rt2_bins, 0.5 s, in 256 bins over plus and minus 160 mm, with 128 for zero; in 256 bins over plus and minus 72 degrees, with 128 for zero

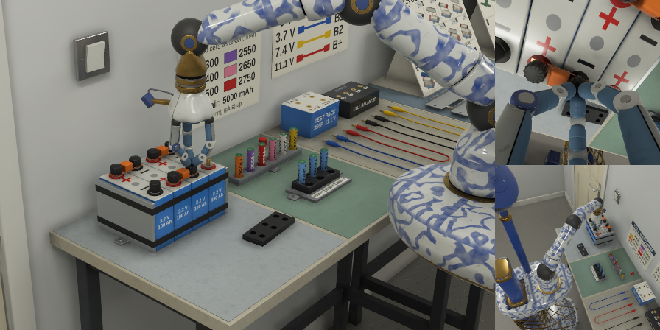R 536 350 153, 0 0 -100, -10 -100 0, 4, tips 0 -11 146, 9 5 146, -8 5 146. Base. Camera -509 1455 853, 57 -70 -43, -77 -64 2

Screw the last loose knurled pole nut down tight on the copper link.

0 128 128 134 128 128 127 196 128 119 127 138 134 128 117 133 128 128 128 128
